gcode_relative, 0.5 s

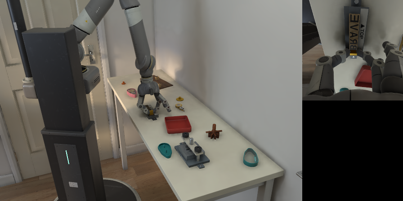R 154 -358 40, 2 -5 -100, 48 -88 5, 15, tips 0 -18 174, 30 95 176, 0 20 178, -30 95 176. Base. Camera -1171 -641 749, 88 19 -43, 18 -98 -5

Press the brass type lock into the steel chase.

G91 G1 X-0.7 Y-0.2 Z14.9 A0.0 B0.0 C0.0 S0.2
